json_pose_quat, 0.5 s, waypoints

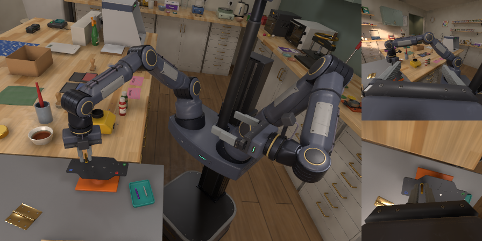R 631 -123 89, 0 0 -100, -93 38 0, 15. L 358 215 341, 7 -100 -7, -100 -6 -3, 110. Camera 848 453 702, -62 -52 -59, -71 69 14
{"right": {"position": [0.631, -0.123, 0.089], "rotation": [0.001, 0.558, -0.830, 0.000], "gripper": 0.015}, "left": {"position": [0.358, 0.215, 0.341], "rotation": [0.459, 0.526, -0.508, 0.505], "gripper": 0.110}}

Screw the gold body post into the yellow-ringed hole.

{"right": {"rotation": [0.001, 0.927, -0.375, 0.000]}, "left": {"rotation": [0.458, 0.526, -0.508, 0.505]}}
